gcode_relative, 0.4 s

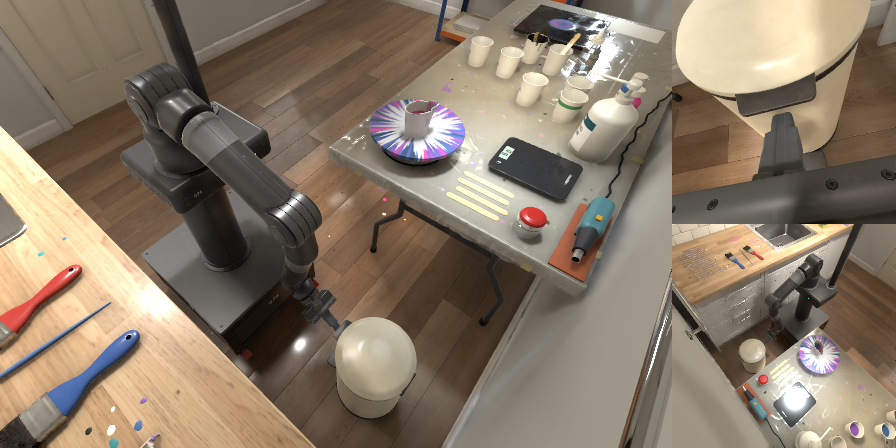R 546 31 330, 82 0 -58, 0 -100 -1, 0. Camera 827 -291 1457, -40 46 -80, 77 64 -1

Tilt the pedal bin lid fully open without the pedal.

G91 G1 X6.3 Y-1.3 Z35.6 A0.0 B0.0 C0.0 S0.5
